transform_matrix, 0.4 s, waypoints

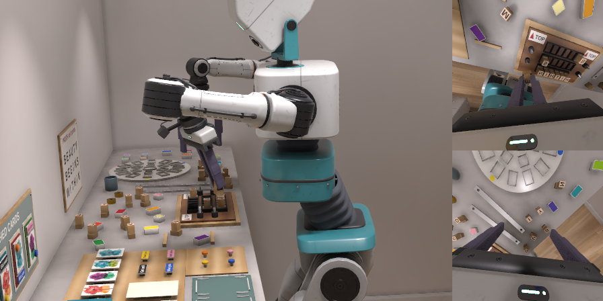R 360 -381 944, 0 0 -100, -74 -67 0, 128. L 255 39 934, -29 -18 -94, 56 -83 -1, 17. Base. Camera 24 1797 1422, 11 -97 -22, -99 -11 -4
right matrix: 0.670 -0.742 0.001 0.360 -0.742 -0.670 -0.002 -0.381 0.002 0.001 -1.000 0.944; gripper: 0.128
left matrix: 0.780 0.555 -0.290 0.255 0.526 -0.832 -0.179 0.039 -0.341 -0.013 -0.940 0.934; gripper: 0.017
base: 0.000 0.000 0.000

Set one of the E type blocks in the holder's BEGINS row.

right matrix: 0.670 -0.743 0.001 0.360 -0.743 -0.670 -0.001 -0.381 0.002 0.000 -1.000 0.944
left matrix: 0.277 0.955 -0.101 0.288 0.899 -0.295 -0.324 -0.041 -0.340 -0.001 -0.940 0.932; gripper: 0.012
